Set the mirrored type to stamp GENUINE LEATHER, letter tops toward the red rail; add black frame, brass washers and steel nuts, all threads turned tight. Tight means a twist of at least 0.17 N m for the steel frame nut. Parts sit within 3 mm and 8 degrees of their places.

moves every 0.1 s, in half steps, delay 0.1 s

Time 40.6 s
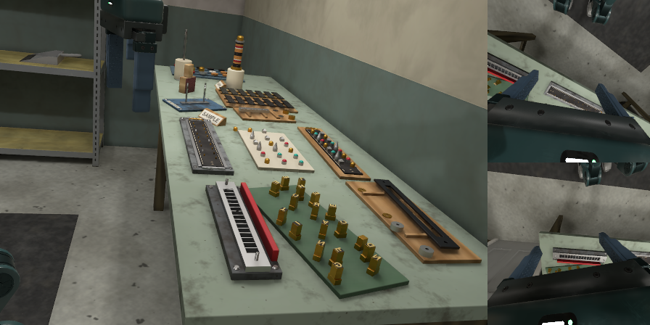C522 R467535392501600500449500586110e435486324 L445534471500600501448500585110e392491524

hold
R500506500 L500506500
R500518500e500518500 L500518500e500518500
R500534500e500536500 L500534500e500536500
R500548500e500546500 L500548500e500546500
R500554500e501548498 L500554500e501548503
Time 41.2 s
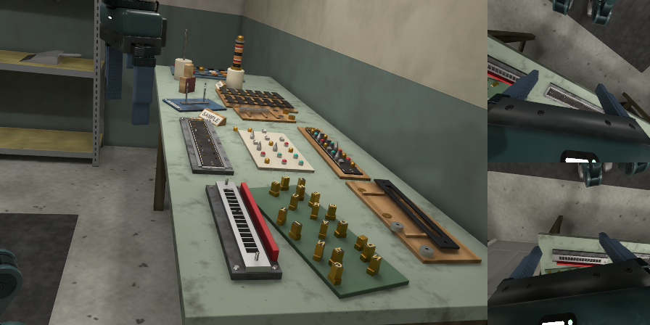C522 R467542392501600500449500586110e435492324 L445541471500600501448500585110e392497524

R500546500e501544498 L500546500e499544502
R500540500e500540500 L500540500e500540500
R500536500e500538500 L500536500e500538500
R500526500e497534501 L500526500e499532497
hold
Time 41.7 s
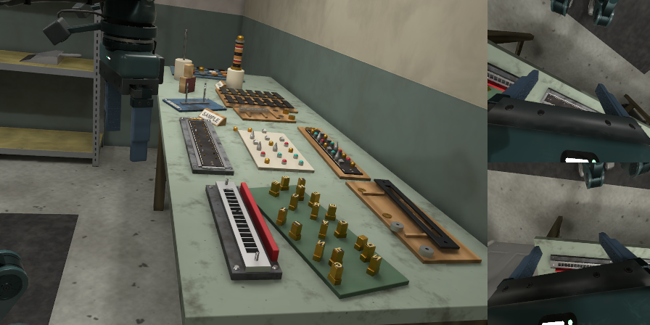C522 R467553392501600500449500586110e435503324 L445552471500600501448500585110e392508524

R500500500 L500500500
hold
hold
hold
hold
L502500501499500497500
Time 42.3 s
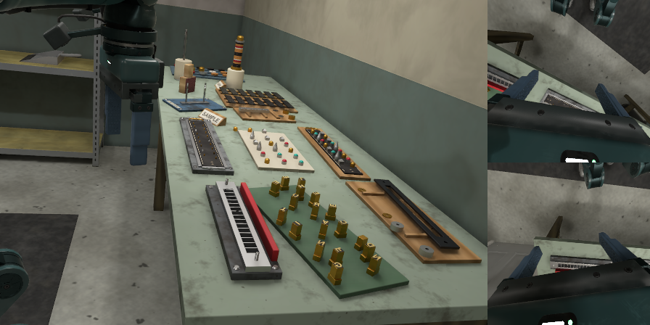C522 R467552392501600500449500586110e435503324 L445552471500600501448500585110e392508524

L508502501498502495500
L516502502497506490500
L525502503495508485500
L535502505495510481500
L542500508494512476500
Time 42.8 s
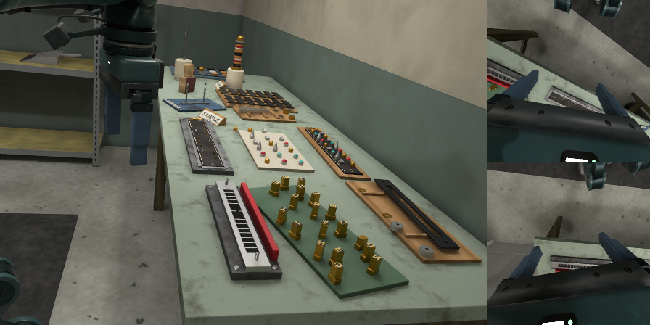C522 R467553392501600500449500586110e435503324 L449552472509600497452507588110e391510526

L548496510495514470500
L553492512494518465500e485508522
L559486513495522459500e482508525
L564478517499524454500
L567470520501526449500
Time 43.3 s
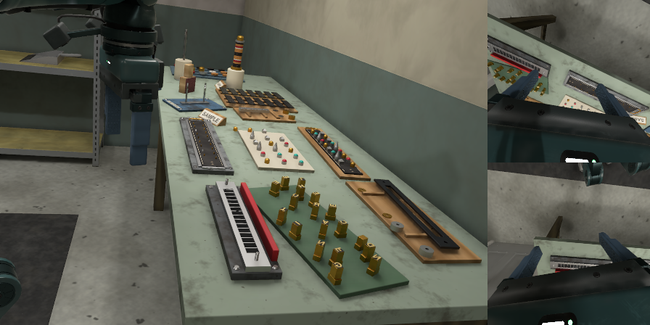C522 R467553392501600500449500586110e435503324 L463550475538592489472523593110e387513532

L567460522505528444500
L561450524509530439500
L555440524515532435500e468516532
L546430525522534433500
L535420525528534429500
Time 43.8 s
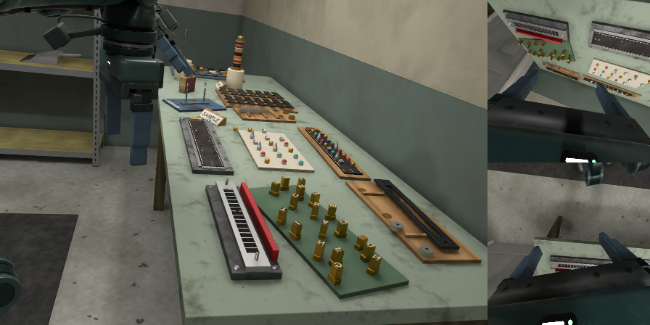C522 R467553392501600500449500586110e435504324 L480537481577561479512518598110e380518540

L520416521533534427500
L502412518539534423500
L484410513544534421500
L465414508554532418500
L445418502564530413500
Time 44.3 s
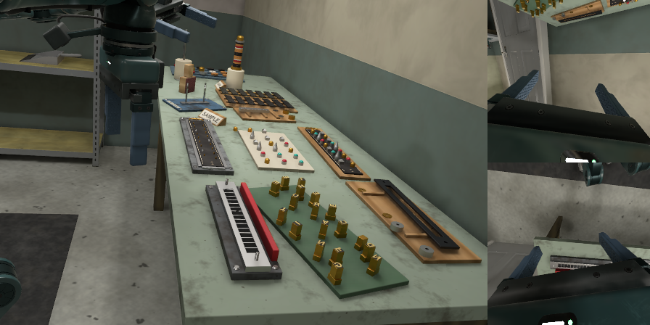C522 R467553392501600500449500586110e435504324 L481514486593510464537463585110e368524549

L428426502574526411500
L413440502583522408500
L401462500596518404500
L398488496601516407500
L396516498604516410500
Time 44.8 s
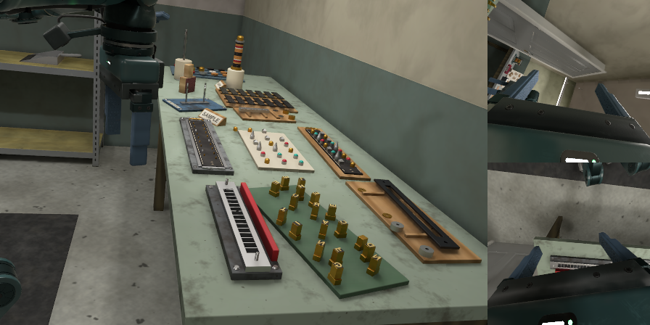C522 R467553392501600500449500586110e435504324 L459499486574477437488403521110e351527555

L399544501603516418500
L403570507605518423500
L407590517604522431500
L412606532603526440500
L417614547600528449500
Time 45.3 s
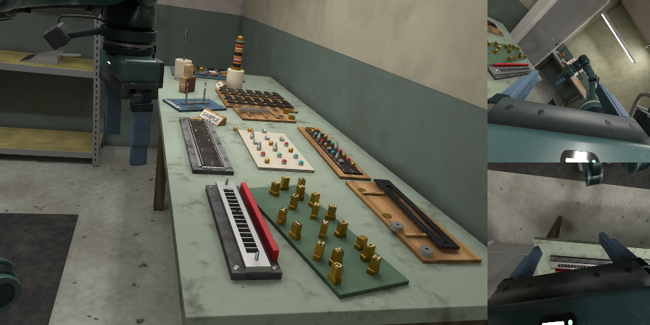C522 R467553392501600500449500586110e435504324 L432515489552508415427453451110e332527558

L422618562598530459500
L423616575593534470500
L422610590588534479500
L421600598582534487500
L422586600575532495500
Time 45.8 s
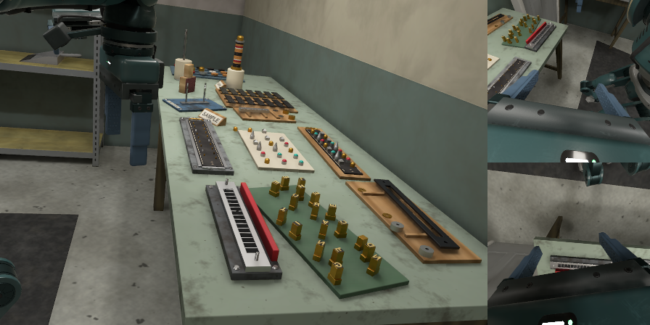C522 R467553392501600500449500586110e435504324 L411546508539562432408520466110e316528556

L423574603569530504500
L422560600563528510500
L422546594555526513500
L425536587548524515500
L431526576540518518500
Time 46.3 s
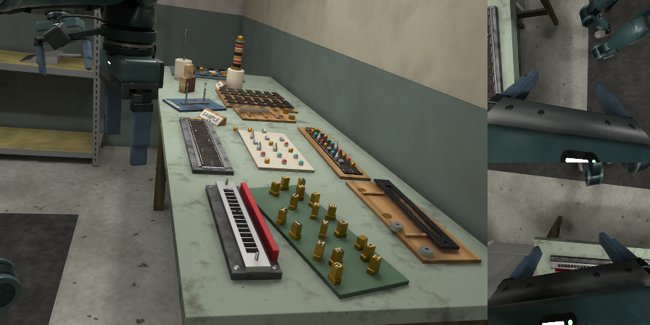C522 R467553392501600500449500586110e435504324 L389563534521593471403523506110e304530553

L435518567534516518500
L444512555528512517500
L452508546522510515500
L460504536516508513500
L471502525512504509500
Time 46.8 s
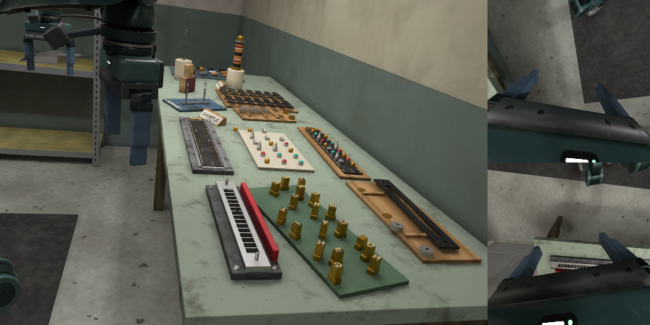C522 R467553392501600500449500586110e435503324 L374567550504600495403505523110e298530550

L483500515507502505500
L491500507503502503500
hold
hold
hold
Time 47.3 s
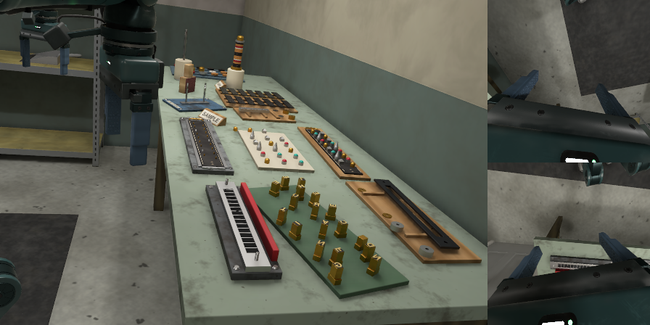C522 R467553392501600500449500586110e435503324 L370567553500600500403500525110e297530549

hold
R501500498500502500500
R502500494500504500500
R502500490500506500500e494504493
R503502486500510500500e492504493
R505502483501512498500e489506489
R506502479501514498500e486508486
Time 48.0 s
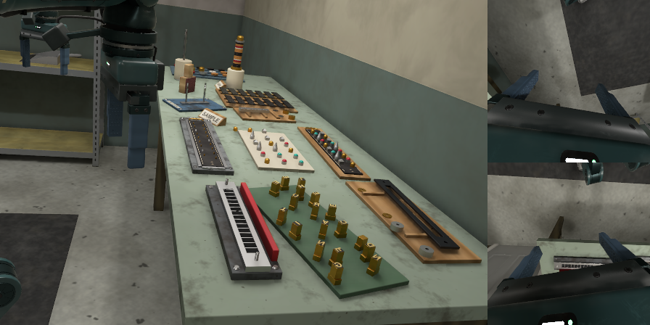C522 R468553389501600501455500589110e433505322 L370567553500600500403500525110e297530550

R505504476501516498500e486512486
R505506476502518501500e486514486
R505506476502520501500e486516486
R504508474502520501500e485520483
R504510474502522501500
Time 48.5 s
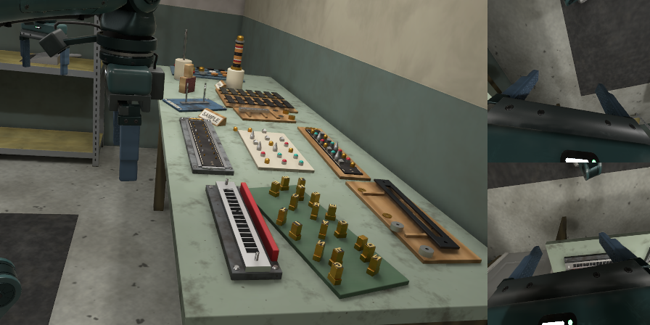C522 R469554382501600502471498596110e429509318 L370567553500600500403500524110e297530549

R504512478502522501500
R504514480502522501500e490526487
R501516481504522501500e491536486
R501518486503520503500e497534490
R502518490503518503500e500532494
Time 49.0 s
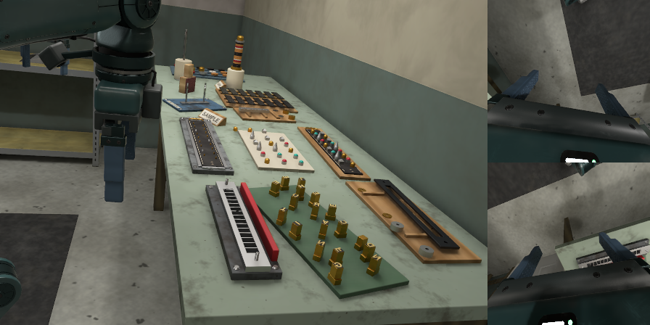C522 R470558377500600505491495599110e427517314 L370567553500600500403500524110e297530549

R502520494501518503500e500530494
R501518496501518503500e503528497
R503518499501516503500e508528501
R503516503501514503500e512530503
R502516507499512502500e514528503
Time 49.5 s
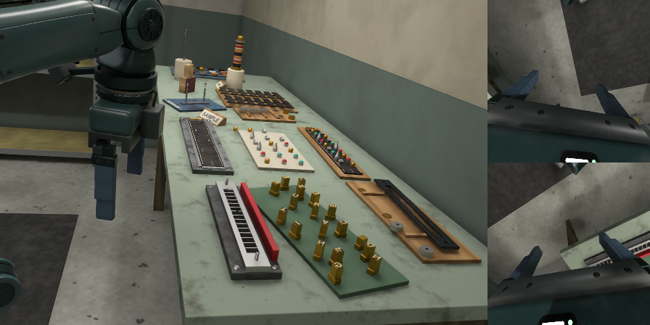C522 R470563377498600507507493600110e428525314 L370567553500600500403500524110e297530549

R503514508499512502500e515520506
R503512508499510502500e515514506
R505510509497510501500e518512509
R505508510496508500500e519512507
R505506509496508499500e517508507
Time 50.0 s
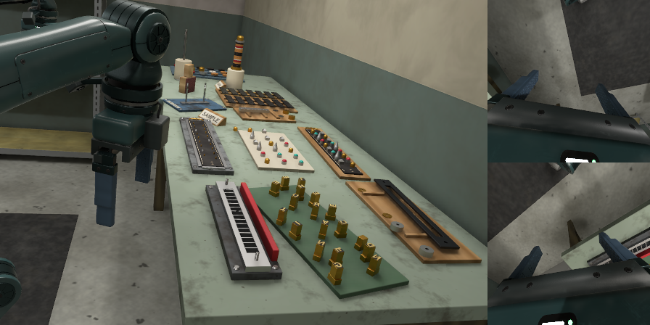C522 R472566379498600505516495599110e432529316 L370567553500600500403500524110e297530550

R503504508496508499500e512506507
R503502508496506499500
R504502506496504499500
R504502506496504499500
R503500503496504499500
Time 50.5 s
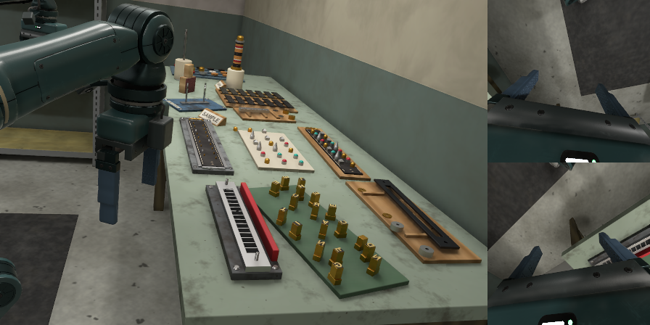C522 R473567381499600502522499598110e435530318 L370567553500600500403500524110e298530550

R503500503498504499500
R503500503
R502500501498502499500
hold
hold
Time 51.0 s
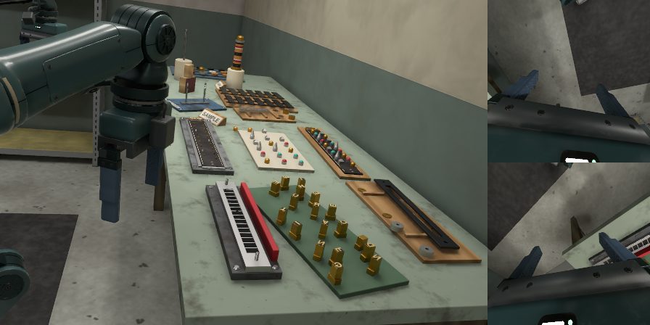C522 R473567381500600500524500597110e436531319 L370567553500600500403500524110e298530550

hold
B506501495
B518503484
B532506472
B544508462
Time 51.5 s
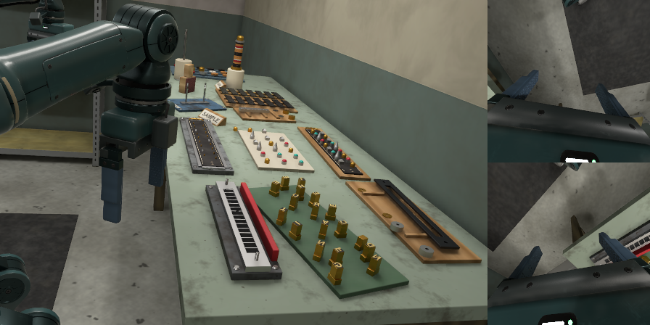C522 R476567380500600500528500596110e437531320 L381567556500600500404500529110e308530556

B553509455
B559509450
R502502501 B562509447
B560509448
B555508451
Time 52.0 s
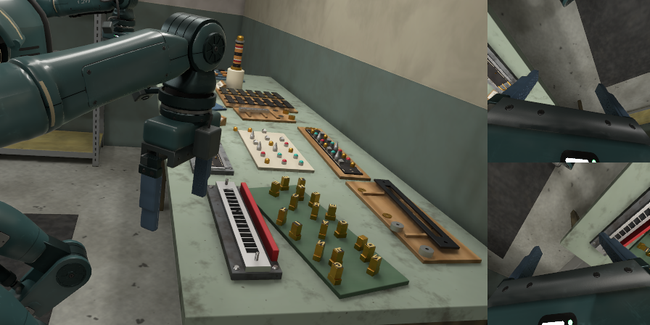C522 R491567377500600500545500589110e441531325 L430567568500600500411500546110e358530581

B547507459
B536506468
B524504479
B511502490
hold
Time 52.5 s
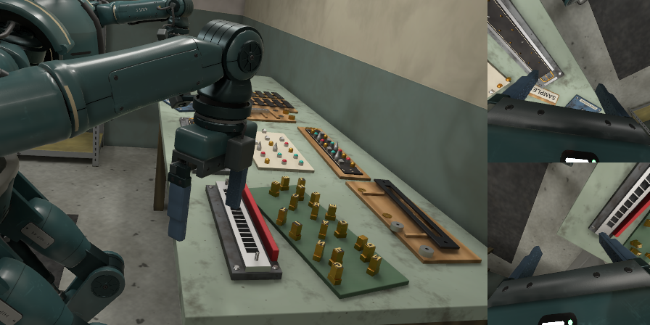C522 R500567374500600500555500584110e444531327 L459567570500600500416500555110e389530590

hold
hold
hold
hold
hold
R510500513500496500500
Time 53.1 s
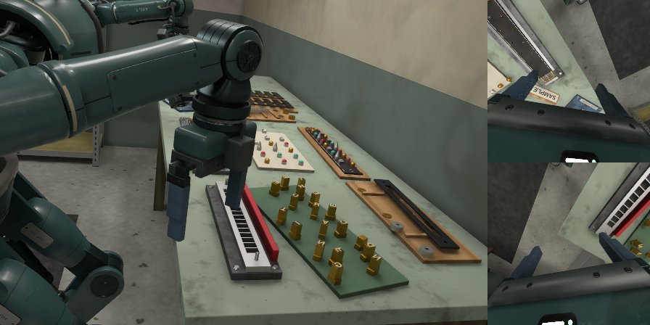C522 R499567374500600500554500584110e443531327 L457567570500600500416500555110e388530590

R524502527502490501500
R543504549503482503500
R560504571505474504500
R575506588506468502500
R583506595506464502500
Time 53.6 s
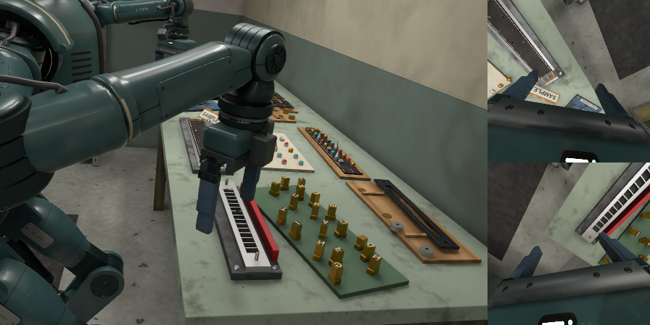C522 R510568386498600502541499591110e463536336 L458567570500600500416500555110e388530590

R585506600506462502500e601510581
R585506600508462501500e589494585
R587506601509464499500e582492592
R588506599509464499500e574492600
R588506599507464498500e568492611
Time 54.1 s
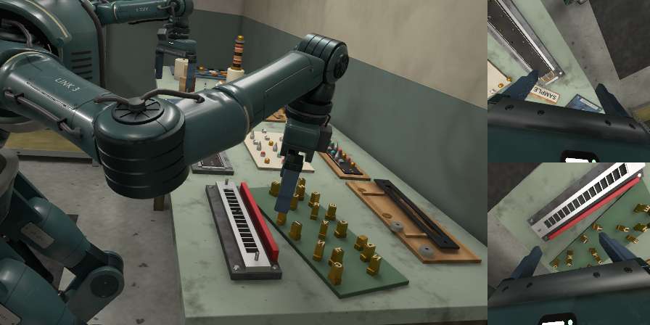C522 R532569413493599508507493599110e488536360 L458567570500600500416500555110e388530590

R585504596507464498500
R580506592509466499500
R572504580507470498500
R553502557505478498500
R534502535503486497500
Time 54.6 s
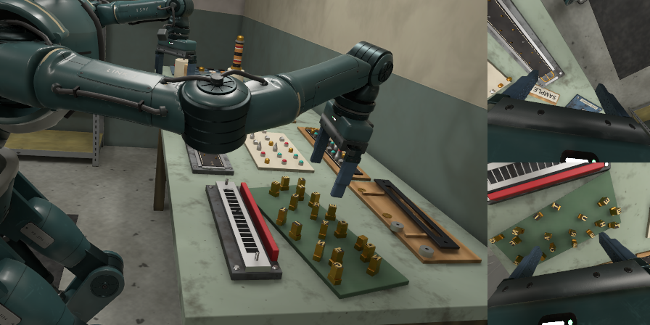C522 R553570437489599511477487596110e499533390 L458567570500600500416500555110e388530590

R518502515
hold
hold
hold
R501500498
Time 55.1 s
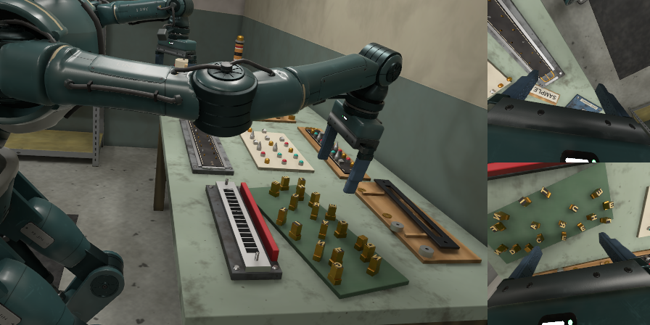C522 R556570440490599512473486595110e499532394 L458567570500600500416500555110e388530590

hold
hold
R499502491499512502460
R498504482497530503460
R496508466492556503460
R493512452490578505460
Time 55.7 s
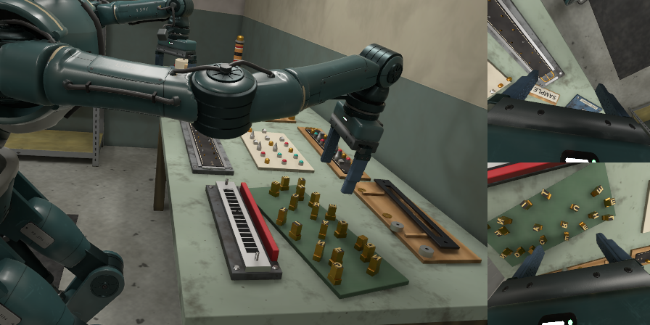C522 R555571437491599512488487598092e499533390 L458567570500600500416500555110e388530590

R492514439489596506460
R493514435489606506460
R492516432489610506460
R491516434489610506462
R492516432489612506500
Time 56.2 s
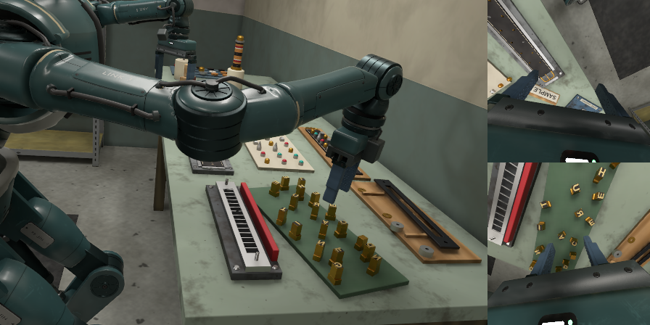C522 R554575421494600508572498569047e494536374 L458567570500600500416500555110e388530590

R492516432490612505500
R492516432490610503500
R492516432491612501500
R492516432491612501500
R492516432492612499500
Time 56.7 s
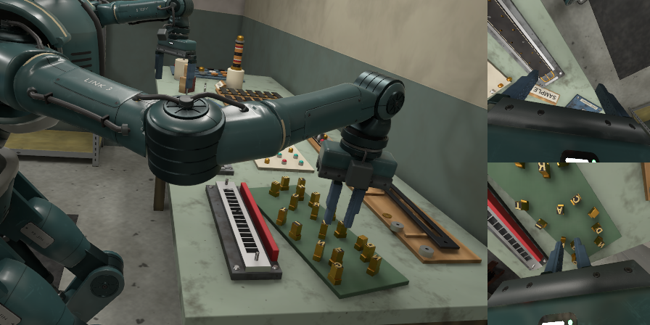C522 R551579403497600504596503473022e488539362 L458567570500600500416500555110e388530590

R492516439494602500500
R492516445494590498500
R495512459496566499500
R497510475498542499500
R500506489498520499500
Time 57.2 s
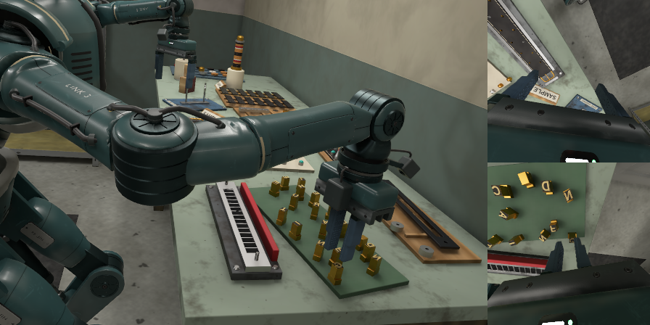C522 R550583388500600500548500412022e483540355 L458567570500600500416500555110e388530590

R501504498
R500504500500500500500
hold
R500500500
hold
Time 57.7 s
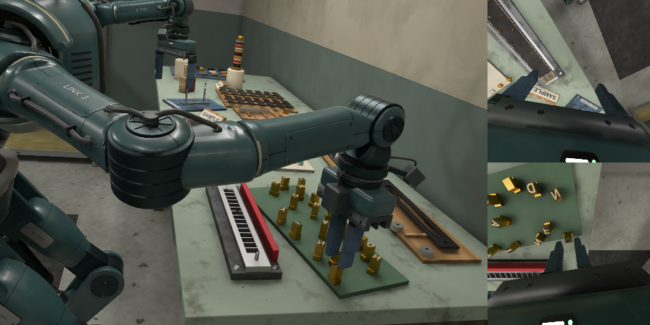C522 R550584388500600500543500410022e483541354 L458567570500600500416500555110e388530590

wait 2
R500502500500504500500
R499504502500508500500
R497510501500510500500
R498516499500508500500
R499522497500506500500
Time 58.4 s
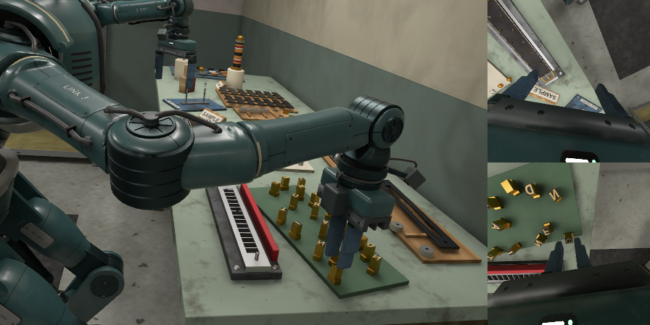C522 R549586388500600500538500408022e483542354 L458567570500600500416500555110e388530590

R500524500500506500500
R500520500
R500514500
hold
hold
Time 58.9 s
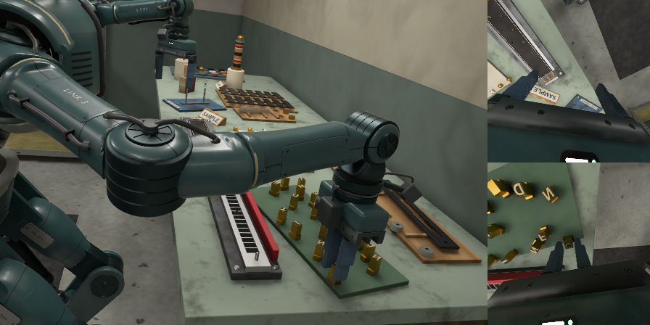C522 R549591388500600500535500406022e482543354 L458567570500600500416500555110e388530590

R500500500500500500486
hold
hold
hold
hold
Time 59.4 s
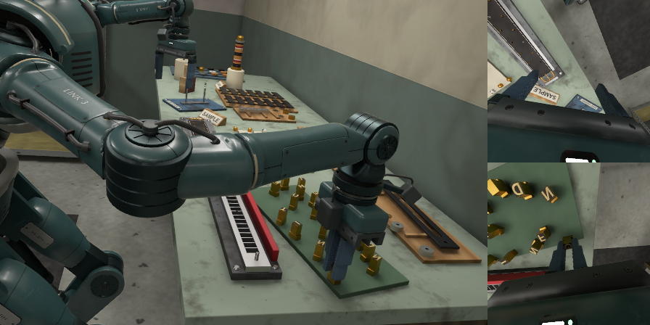C522 R549591388500600500535500406013e482543354 L458567570500600500416500555110e388530590

hold
R500488500
R499474502
R495458502500508500500
R487450506500522500500
R470454510500548500500
R453468516500572500500
